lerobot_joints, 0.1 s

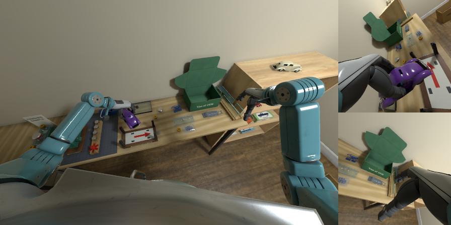R joints 26 26 -7 119 24 -100 19, 473 -276 1112, 0 0 -100, 100 0 0, 96, tips 15 -12 123, 21 106 124, 4 106 125. L joints 15 38 -11 92 59 -67 -34, 462 310 956, 0 0 -100, -75 66 0, 44, tips 15 -13 124, 21 -72 125, 4 -71 125. Torso joints 463. Base. Head 8 53. Camera 100 11 1511, 60 8 -80, 14 -99 0
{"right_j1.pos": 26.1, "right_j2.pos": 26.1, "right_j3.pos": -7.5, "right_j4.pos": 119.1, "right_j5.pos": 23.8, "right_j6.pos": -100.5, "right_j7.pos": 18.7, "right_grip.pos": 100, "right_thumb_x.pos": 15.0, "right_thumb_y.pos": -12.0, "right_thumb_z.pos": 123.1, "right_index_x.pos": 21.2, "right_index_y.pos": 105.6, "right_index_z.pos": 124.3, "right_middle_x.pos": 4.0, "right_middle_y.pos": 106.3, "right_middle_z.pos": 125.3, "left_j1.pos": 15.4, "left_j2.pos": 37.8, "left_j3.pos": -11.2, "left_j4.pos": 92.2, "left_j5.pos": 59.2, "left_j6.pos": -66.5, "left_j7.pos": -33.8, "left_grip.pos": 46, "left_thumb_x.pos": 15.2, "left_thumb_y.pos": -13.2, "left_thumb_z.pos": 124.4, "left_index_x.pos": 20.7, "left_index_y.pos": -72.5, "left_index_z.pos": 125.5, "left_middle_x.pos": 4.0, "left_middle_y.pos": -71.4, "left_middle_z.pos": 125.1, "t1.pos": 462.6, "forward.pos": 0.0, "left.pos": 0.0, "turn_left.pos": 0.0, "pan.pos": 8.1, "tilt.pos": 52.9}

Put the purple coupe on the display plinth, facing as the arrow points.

{"right_j1.pos": 26.1, "right_j2.pos": 26.1, "right_j3.pos": -7.5, "right_j4.pos": 119.1, "right_j5.pos": 23.8, "right_j6.pos": -100.5, "right_j7.pos": 18.7, "right_grip.pos": 100, "right_thumb_x.pos": 15.0, "right_thumb_y.pos": -12.0, "right_thumb_z.pos": 123.1, "right_index_x.pos": 21.2, "right_index_y.pos": 105.6, "right_index_z.pos": 124.3, "right_middle_x.pos": 4.0, "right_middle_y.pos": 106.3, "right_middle_z.pos": 125.3, "left_j1.pos": 17.9, "left_j2.pos": 38.8, "left_j3.pos": -13.2, "left_j4.pos": 89.2, "left_j5.pos": 65.9, "left_j6.pos": -69.2, "left_j7.pos": -44.7, "left_grip.pos": 30, "left_thumb_x.pos": 16.3, "left_thumb_y.pos": -30.5, "left_thumb_z.pos": 121.7, "left_index_x.pos": 20.3, "left_index_y.pos": -61.1, "left_index_z.pos": 123.3, "left_middle_x.pos": 4.3, "left_middle_y.pos": -66.1, "left_middle_z.pos": 123.5, "t1.pos": 462.7, "forward.pos": 0.0, "left.pos": 0.0, "turn_left.pos": 0.0, "pan.pos": 8.1, "tilt.pos": 52.9}
